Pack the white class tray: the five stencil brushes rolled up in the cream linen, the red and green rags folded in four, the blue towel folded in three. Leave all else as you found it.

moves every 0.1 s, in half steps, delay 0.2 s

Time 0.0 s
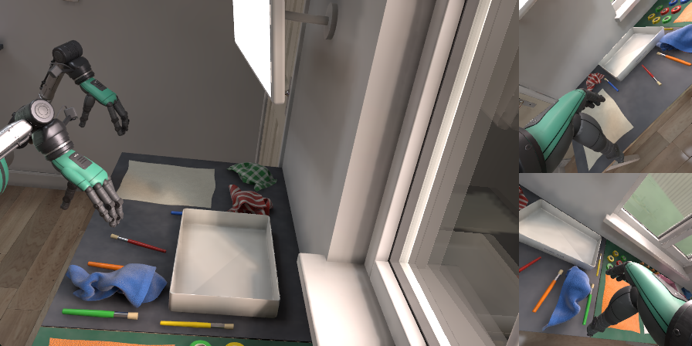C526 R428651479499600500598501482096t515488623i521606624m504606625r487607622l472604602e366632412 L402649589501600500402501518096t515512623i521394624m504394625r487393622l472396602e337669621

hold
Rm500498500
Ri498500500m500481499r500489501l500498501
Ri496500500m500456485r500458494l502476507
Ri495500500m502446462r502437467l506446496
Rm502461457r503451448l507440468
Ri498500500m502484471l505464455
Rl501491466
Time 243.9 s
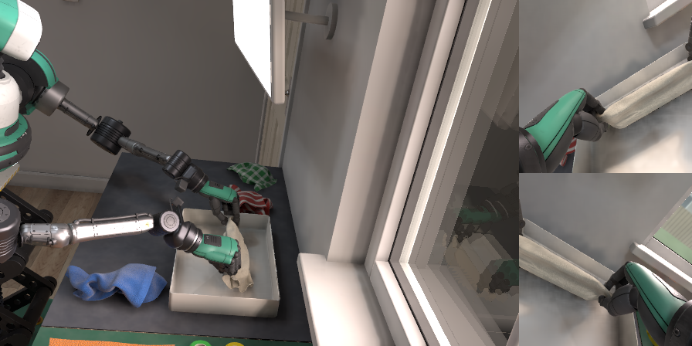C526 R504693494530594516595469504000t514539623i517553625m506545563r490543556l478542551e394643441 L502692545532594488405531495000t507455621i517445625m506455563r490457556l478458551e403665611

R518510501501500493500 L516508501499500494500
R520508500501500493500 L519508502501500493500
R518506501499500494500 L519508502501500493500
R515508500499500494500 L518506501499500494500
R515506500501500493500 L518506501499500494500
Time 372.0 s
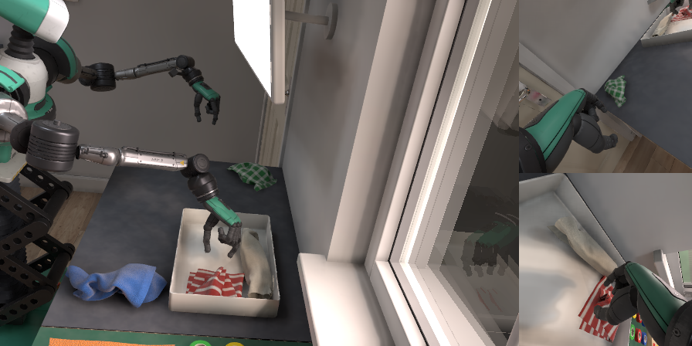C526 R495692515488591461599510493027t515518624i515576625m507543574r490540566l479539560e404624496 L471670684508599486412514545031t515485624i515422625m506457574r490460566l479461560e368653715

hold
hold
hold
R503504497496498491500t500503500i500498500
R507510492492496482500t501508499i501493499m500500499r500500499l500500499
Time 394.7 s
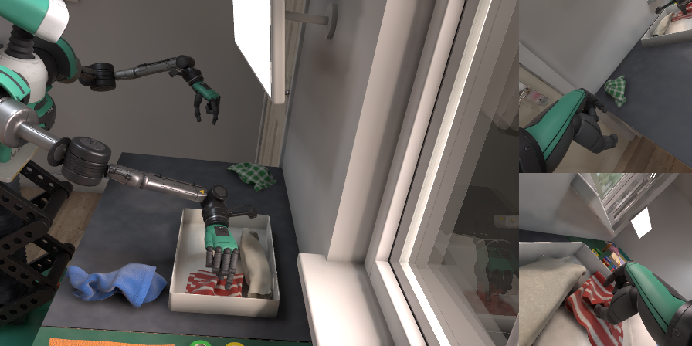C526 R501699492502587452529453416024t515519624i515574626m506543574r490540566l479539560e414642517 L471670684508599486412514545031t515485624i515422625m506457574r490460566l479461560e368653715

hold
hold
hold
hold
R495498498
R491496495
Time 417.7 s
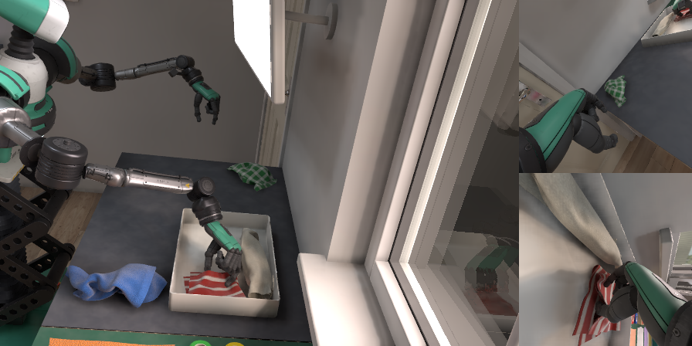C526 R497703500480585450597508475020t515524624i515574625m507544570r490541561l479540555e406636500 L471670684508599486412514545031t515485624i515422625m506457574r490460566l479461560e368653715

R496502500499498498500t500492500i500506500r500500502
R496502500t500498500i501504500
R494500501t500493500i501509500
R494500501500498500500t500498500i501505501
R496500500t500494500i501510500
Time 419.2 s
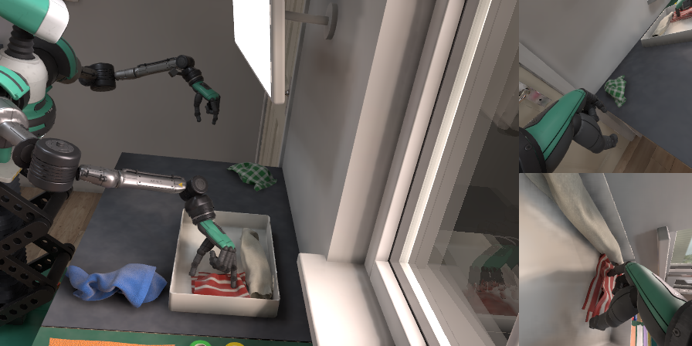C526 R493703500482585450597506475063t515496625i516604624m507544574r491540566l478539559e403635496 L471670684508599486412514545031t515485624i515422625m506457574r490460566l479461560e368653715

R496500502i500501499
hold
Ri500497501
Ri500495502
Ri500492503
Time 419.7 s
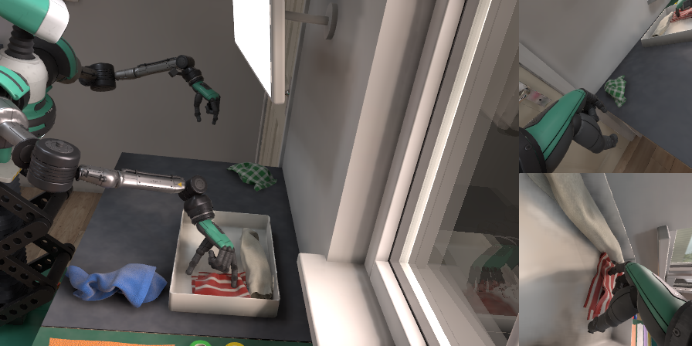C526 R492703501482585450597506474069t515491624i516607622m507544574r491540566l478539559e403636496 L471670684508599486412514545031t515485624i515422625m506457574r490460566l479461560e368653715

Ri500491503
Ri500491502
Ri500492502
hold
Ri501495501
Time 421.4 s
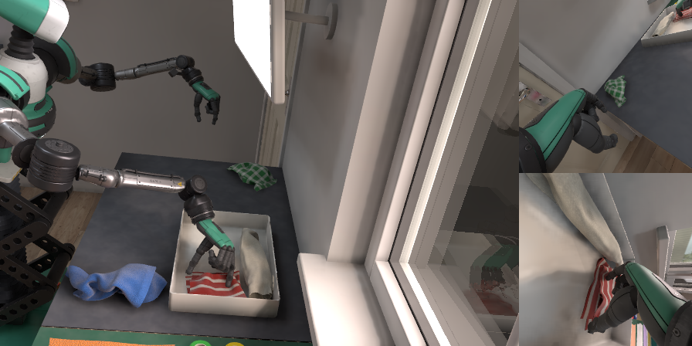C526 R493703501482585450597505475062t515491624i515593627m507544574r491540566l478539559e403635496 L471670684508599486412514545031t515485624i515422625m506457574r490460566l479461560e368653715

R500492500i501500500
R499480503i501501499
R499472503i500503499e501482497
R498466505t500505501i499503499
R498462510504500498500t501508502i499500500r500500499
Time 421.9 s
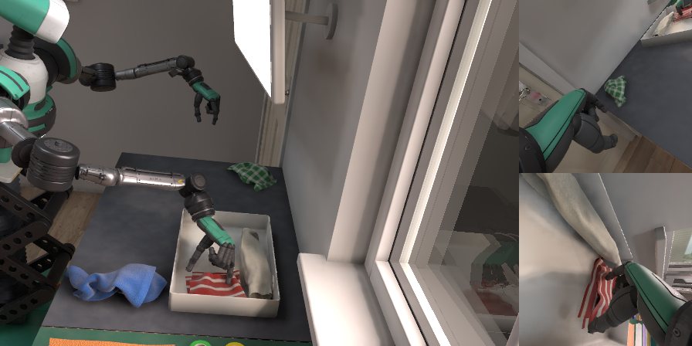C526 R492700501482585450597506475062t515491624i516593627m507544574r491540566l478539559e403635496 L471670684508599486412514545031t515485624i515422625m506457574r490460566l479461560e368653715

R499460512509498496500t500504500i499501499r499500500
R497456517514494492500t500504500i499498499
R496452524517490490500t500503499
R494452529521488488500t500504500i500496500
R493456532523486487500t500506500i500495500
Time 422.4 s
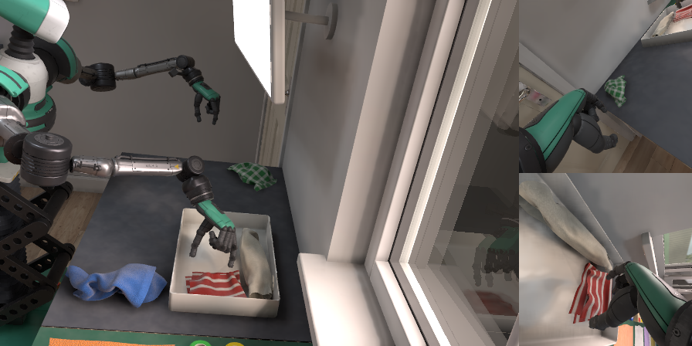C526 R492690505487589456598503478055t515498625i515594625m507544574r490540566l478539559e401630492 L471670684508599486412514545031t515485624i515422625m506457574r490460566l479461560e368653715

R493460534524484489500t500506500i500495500
R495464537522484490500t500505500i500495500
R498470543518486492500t500505500i500495500
R496476550515484495500t500505500i500495500e493490494
R496478559515482495500t500504500
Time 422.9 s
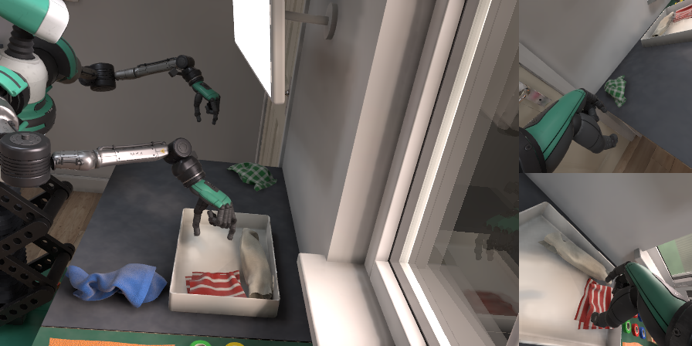C526 R491679515502597474600496492044t515506624i515587625m507544574r490540566l478539559e393628485 L471670684508599486412514545031t515485624i515422625m506457574r490460566l479461560e368653715

R497476565515482495500t500503500i500496500
R497480572515482495500t500501500i500498500
R498480578515480495500t500502500i500497500
R500484581514480498500t501508500i501492500m500500498r500500498l501501499
R501484583514480498500t500503500i500499500m499500500r501500500l501500500
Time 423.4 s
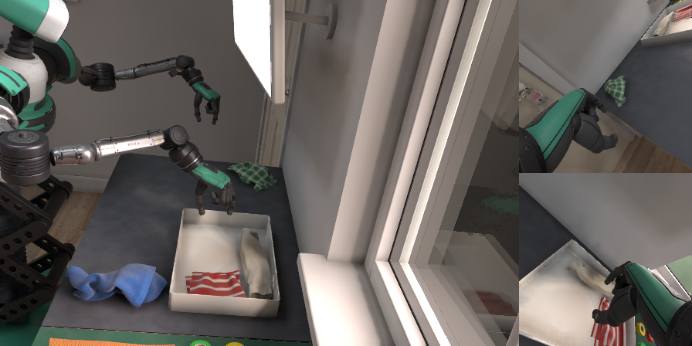C526 R491674533509599489599491507036t515511624i515581625m507544574r490540566l478539559e393627485 L471670684508599486412514545031t515485624i515422625m506457574r490460566l479461560e368653715

R500486586512480497500t500504500i500496500e523496520
R501488583510480498500t500499500i500502500m500500501r500500501l500500501e523494522
R502490581507480497500i500501500
R501496579505482498500t500499500
R503500578503484497500
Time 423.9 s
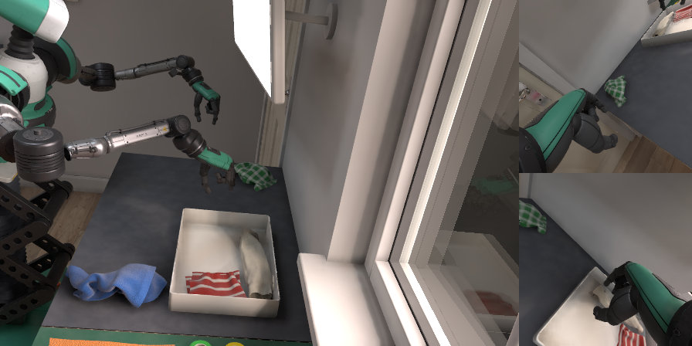C526 R491670557512599502596488525029t515516624i515577625m506544574r490540566l479539559e398627490 L471670684508599486412514545031t515485624i515422625m506457574r490460566l479461560e368653715

R505502579502484495500t500501500
R507506578502484495500
R509508577503484497500t500502500i500499500e531502543
R512510578503484497500t500501500e530502546
R513510576502486495500e526506547
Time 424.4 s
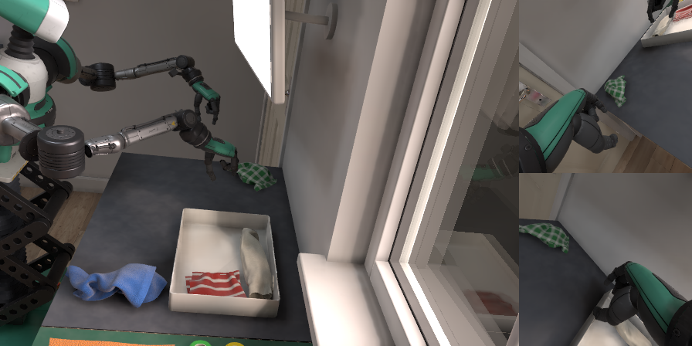C526 R492671578515599506591484539030t515516624i515578625m506544574r490540566l479539560e406629500 L471670684508599486412514545031t515485624i515422625m506457574r490460566l479461560e368653715

R513512571503486497500e523510546
R512512565503486497500e521510545
R511512557503490497500e518510540
R508506547503492497500
R503504525
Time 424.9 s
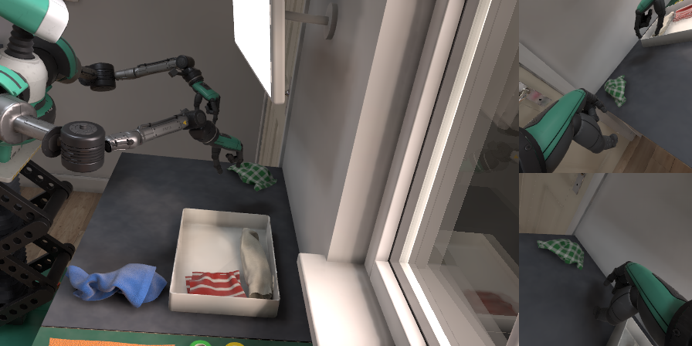C526 R496674598517598510584481551029t515517624i515577625m506544574r490540566l479539560e414630513 L471670684508599486412514545031t515485624i515422625m506457574r490460566l479461560e368653715

hold
R500498500
hold
B500501500
B500509500
B500522500
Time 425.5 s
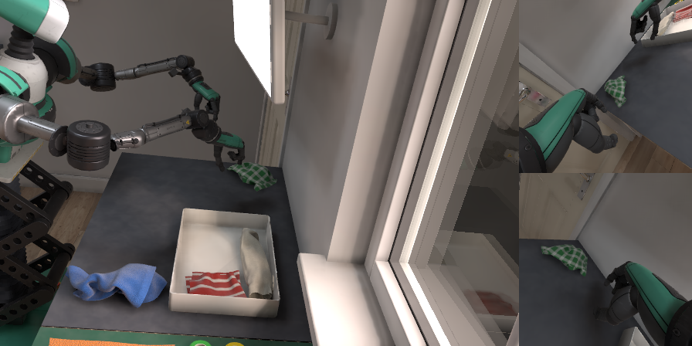C526 R497675603517598511582479553029t515517624i515577625m506544574r490540566l479539560e415631517 L471670684509599486412514545031t515485624i515422625m506457574r490460566l479461560e368653715

B500534500
R499498512497498499500 B499539500
B499537500
B500528500
R499500489 B500514500
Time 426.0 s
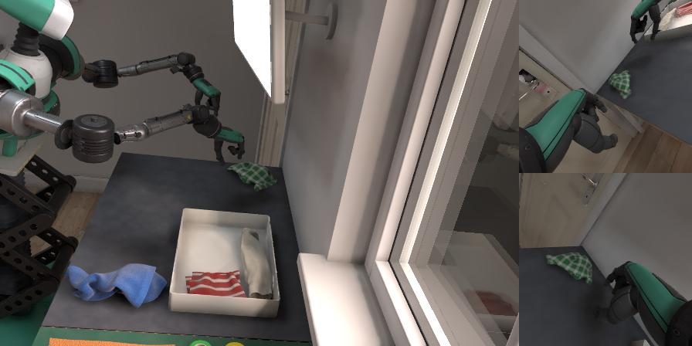C526 R496675616518598511582479553029t515517624i515577625m506544574r490540566l479539560e415631530 L470670697508599486412514545031t515485624i515422625m506457574r490460566l479461560e367653728

hold
hold
hold
hold
hold
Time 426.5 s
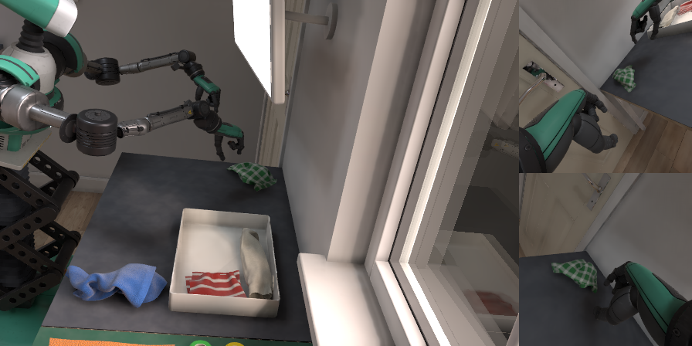C526 R496675622518598511582479553029t515517624i515577625m506544574r490540566l479539560e414631537 L470670704508599486412514545031t515485624i515422625m506457574r490460566l479461560e367653735

hold
hold
hold
hold
R514520507502496490500
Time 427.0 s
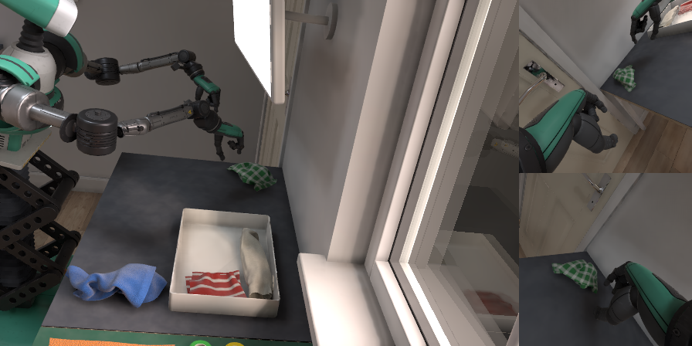C526 R496675623518598511582479553029t515517624i515577625m506544574r490540566l479539560e414631538 L469670704508599486412514545031t515485624i515422625m506457574r490460566l479461560e367653735

R530542513506494480500
R541560518508492474500t500505499i500495499r500500499l500500499
R549564520510490469500t500502500i500498500r500500501l501500500
R549568521512490468500t500505500i500496500r500500499
R547566520513492470500t499500500i500500501r500500501
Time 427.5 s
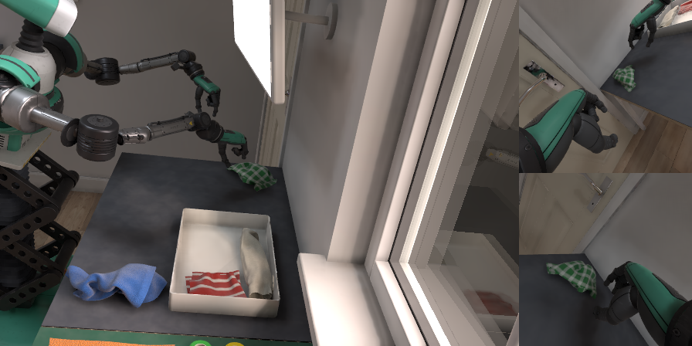C526 R502682625529595515577468555027t515518624i515576625m506544574r490540566l479539559e414637540 L469670704508599486412514545031t515485624i515422625m506457574r490460566l479461560e367653735

R541560517512494473500
R534550513510494478500i500501500
R519530507505496487500t500499500
R505510502
hold
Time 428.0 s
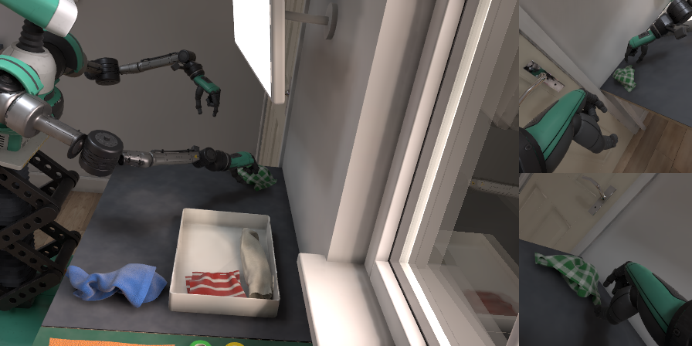C526 R515698631549583527562445556024t515520624i515574626m506544574r490540567l479539560e413652551 L470670704508599486412514545031t515485624i515422625m506457574r490460566l479461560e367653735

hold
R502504505500498500500
R506506513500496500500
R507504516500496500500
R505504515500496500500
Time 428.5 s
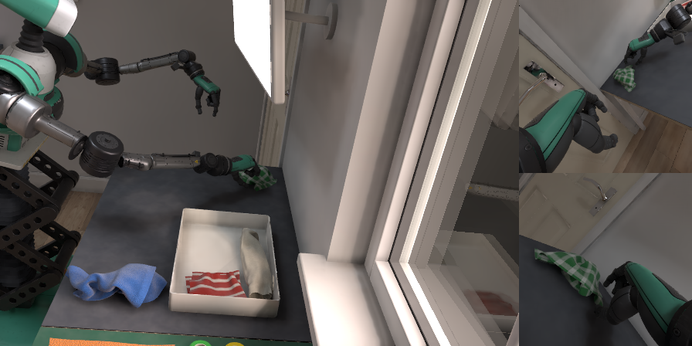C526 R516699631551581528560443556025t515519624i515574626m506544574r490540567l479539560e413653553 L469670704508599486412514545031t515485624i515422625m506457574r490460566l479461560e367653735

R507500515
R509500516
R510500517
R509500516
R508498514
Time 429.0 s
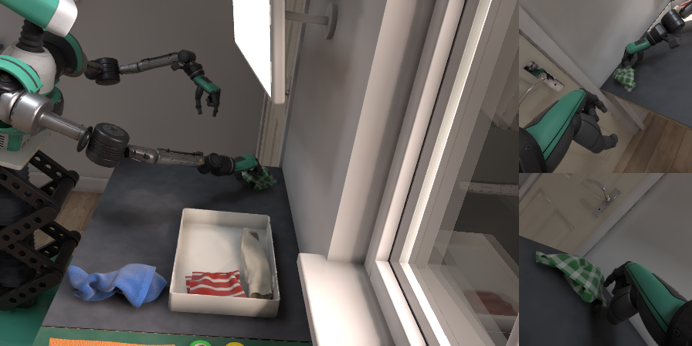C526 R518700636550581530558443558025t515519624i515574626m506544574r490540567l479539560e415649561 L469670704508599486412514545031t515485624i515422625m506457574r490460566l479461560e367653735

R508498512
hold
R501498502
hold
hold
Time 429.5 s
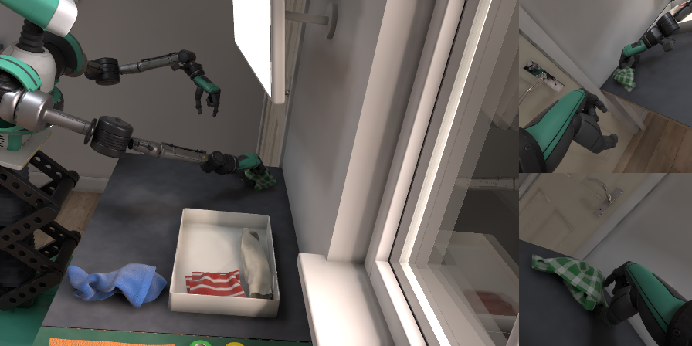C526 R520700639550581530558443558025t515519624i515574626m506544574r490540567l479539560e415647568 L470670705508599486412514545031t515485624i515422625m506457574r490460566l479461560e367653735

R502498499500498500500i499499500r500500499
R504496500t500504500i500495499l500500499
R508494498500496500500t500502500i500498500l499500500
R507496497t500503500i500497500
R507492497500496500500t501507499i501492499m500500498r500500498l500500499
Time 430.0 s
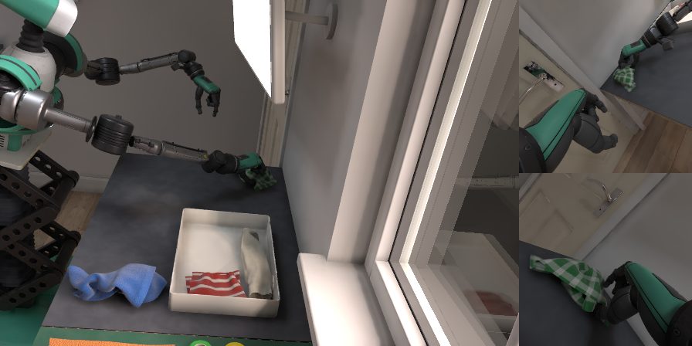C526 R521699639550581530558443558021t515521624i515572625m506544574r490540566l479539559e415646570 L469670704508599486412514545031t515485624i515422625m506457574r490460566l479461560e367653735

R504496498t501500500i500499500m500500501r500500501l501500500
Rt500506499i500494499m500500499r500500499l501500499
Rt499498501i499503501m500500501r500500501l500500501
hold
Rt500497501
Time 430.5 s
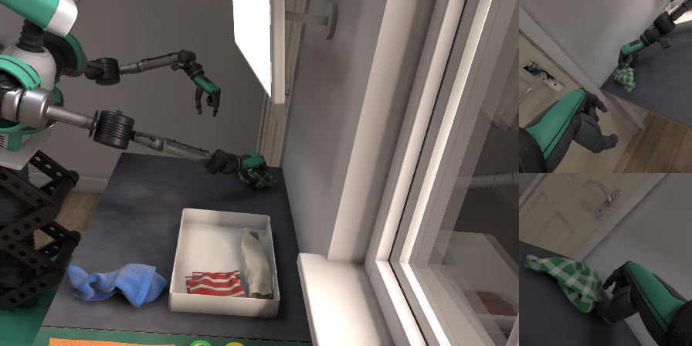C526 R522698638549581532556443560014t515526624i515567625m506544573r490540565l479539559e415645574 L469670704508599486412514545031t515485624i515422625m506457574r490460566l479461560e367653735

Ri500501500
hold
hold
R499496498t500502500i500498500
R499494498t500504500i500496500
R499494498t500505499i500496499
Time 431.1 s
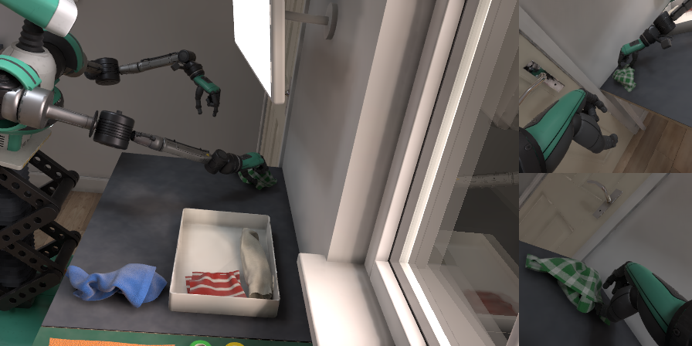C526 R522698638549581532556443560018t515523625i515570626m506544574r490540566l478539560e415645574 L469670704508599486412514545031t515485624i515422625m506457574r490460566l479461560e367653735

R498494496t501510498i501491498m500500498r500500498l501500498
R498494496t500503500i500497500m500500501r499500500l501500500
R497496497t500502500i500497500m499500500r500501500l501500500
R497498497t499498501i499502501m500500501r500500501l500500501
R498498496t499503500i500497500
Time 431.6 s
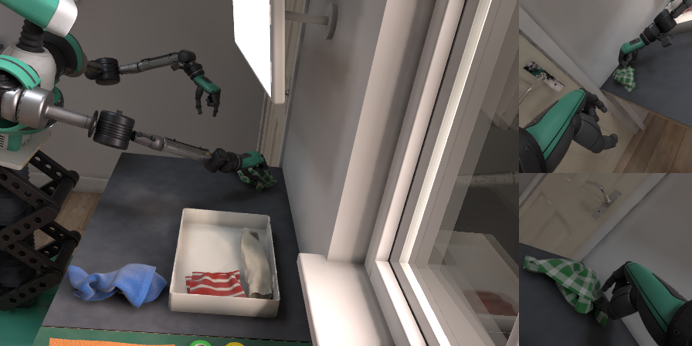C526 R522697638549581531556443560007t516531624i516563625m506544574r490540565l479539559e416643571 L469670704508599486412514545031t515485624i515422625m506457574r490460566l479461560e367653735

R497498497i500496500
Rt500505500i500495500
R497500497t500504500i500496500
R497500497t500504500i500496500
Rt500504500i501495500
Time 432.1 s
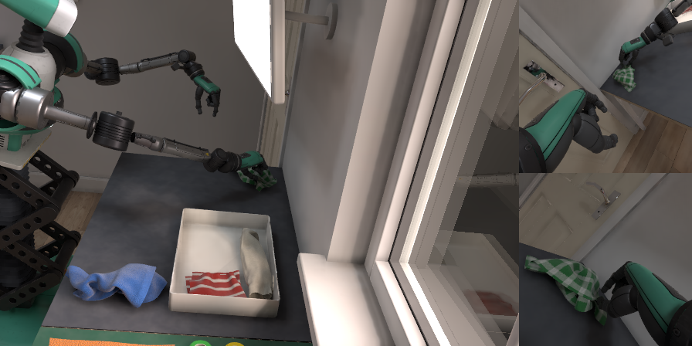C526 R521697637549581531556443560001t515535624i516559625m507544574r490540566l479539560e416643568 L469670704508599486412514545031t515485624i515422625m506457574r490460566l479461560e367653735

Rt500504500i500495500
Rt500504500i501495500
Rt500504500i501495499
Rt500506500i501493498
Rt500507499
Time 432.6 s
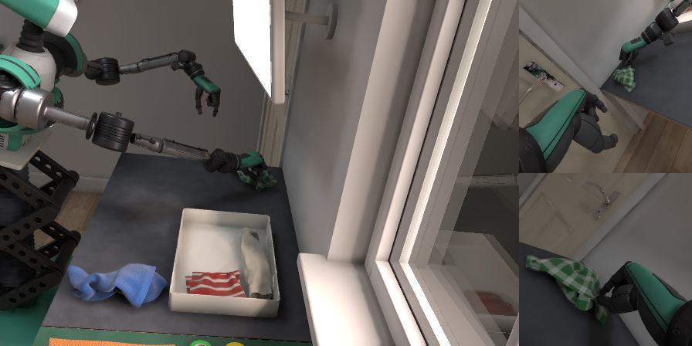C526 R521697637549581531556443560000t515539625i516554626m507544574r490540566l479539560e416643567 L469670704508599486412514545031t515485624i515422625m506457574r490460566l479461560e367653735

Rt501506498i501494498
Rt501512495i502487495m500500498r500500498l500500498
Rt502519493i503481493m500500497r500500497l501500497
Rt502521492i504480492m500500497r500500497
Rm500500497r500500497l501501497
Rm500500497r500500497
Rm500500497r500500497l500500498
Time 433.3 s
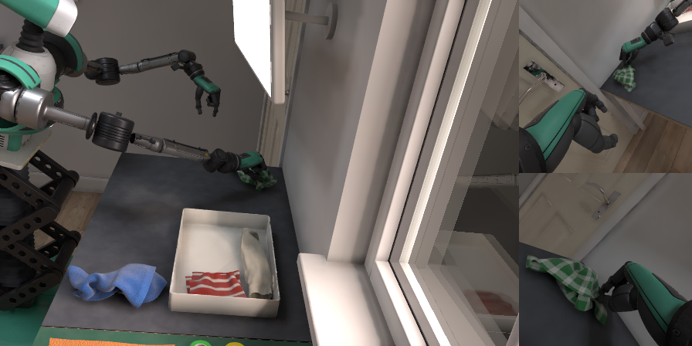C526 R521697637549581531556443560000t513541625i520551626m507544571r490540563l479539557e416643567 L469670704508599486412514545031t515485624i515422625m506457574r490460566l479461560e367653735

Rm500500497r500500497l500500498
Rm500500497l500500498
Rm500500497r500501497l500501498 Lt500498500i500501500
R499492498m500500497l500501498 L498502495499498498500
R497484497501502502500m500501498 L497506488498496495500t500498500i500502500
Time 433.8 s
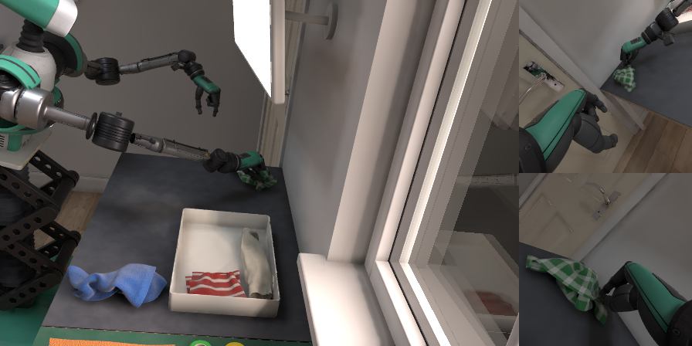C526 R521697637549581531556443560000t511541624i517551626m507544566r490540559l479540553e416643567 L469670704508599486412514545031t515485624i515422625m506457574r490460566l479461560e367653735

R496478495500504504500m500501498r500501499l500501499 L496508482497496493500t500496500i500504500r500500499
R495474494500504504500 L495510478496494491500t500499500i500501500r500500499
R495472494500504504500r499502499 L496512477496494491500t500498500i500503500
R492472493500506504500 L496512477496494491500t500493499i500508499m500500498r500500498l500500498
R489470490500506504500 L498512477496492491500t500499500i500501500m500500501r500500501l501500500
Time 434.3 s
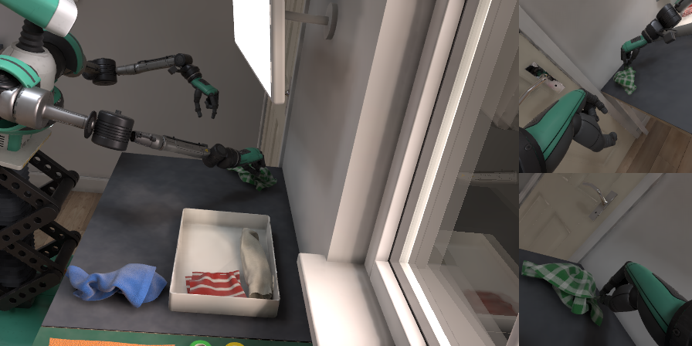C526 R520693636548582530559444558000t511541624i517551626m507545563r490541556l478541551e417640563 L469671701514598484411519542025t515481624i515425626m506457574r490460566l479461560e363655736

R486470489500508504500 L499512474496492491500m500500501r500500501l500500501
R480468485500510504500 L498512472495494489500l500500501
R472466482499512507500e495492450 L500514471495492489500t500501500
R467462480499512507500e492486449 L502516471495492489500
R462462480501514506500e491488451 L502518471495492489500t500499500i500501500
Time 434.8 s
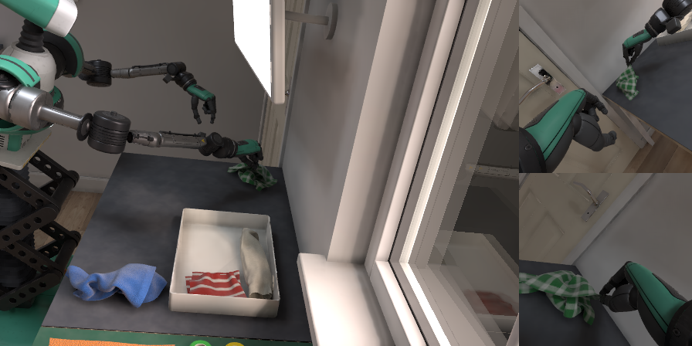C526 R517686633546585527565447554000t511541624i517551625m507545563r490543556l478542551e417638552 L469675694524595481411529535023t515480624i515427625m506457574r490460566l478461560e359657736

R459464477501516506500e489490452 L502518471497492488500
R459464477500516509500 L503518468497492488500
R459466477500514509500 L503516468497492488500
R457468478502514508500 L503516472497492488500
R460470479502514508500 L504516474498492490500t500497500i500504500
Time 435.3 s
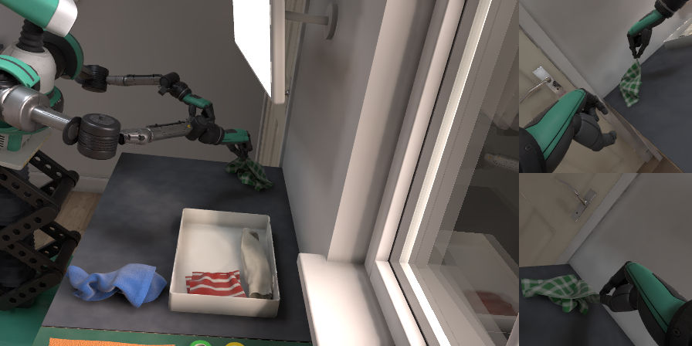C526 R506676627544588520576452545000t511542624i517551625m507545563r490543556l478542551e414635539 L470680686535592480412539527022t515479624i515427626m506457574r490460566l478461560e356663734

R463470482501512506500 L504514474498494490500t500499500i500501500
R468476484501510506500 L503512477498494492500
R474480487501510506500 L501512482499494494500
R485488491 L499506489
L500502496499500498500
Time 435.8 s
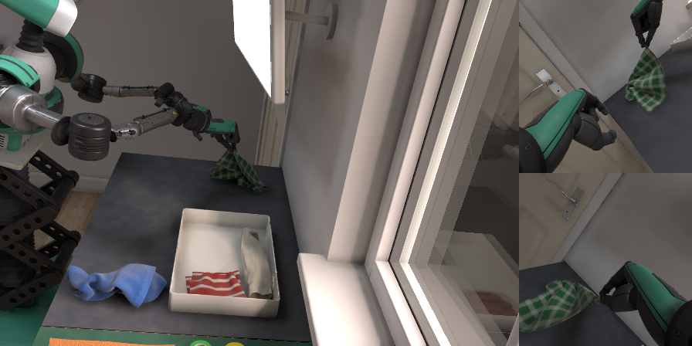C526 R496668621541590516583456535000t511542624i517551625m507545563r490543556l478542551e411632531 L472684679545587481415548520020t515478624i516429626m506457574r490460566l478461560e354671728

R498500501498500501500 L500500500499500498500
L500500500
hold
R500498500
hold
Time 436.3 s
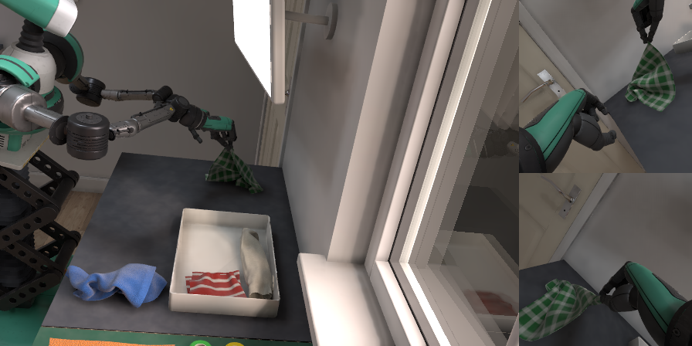C526 R494667620540591515585458532000t511542624i517551625m507545563r490543556l478542551e411631530 L472685678547586481415550518021t515478624i516428626m506457574r490460566l478461560e354673727

hold
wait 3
R497488503500502500500 L498500496498496501500
R497476508501504502500 L496500491495492502500
R497466512501506502500e508478514 L494498487493488503500
R497464512498506501500 L496498486495486504500t500501500i500499500
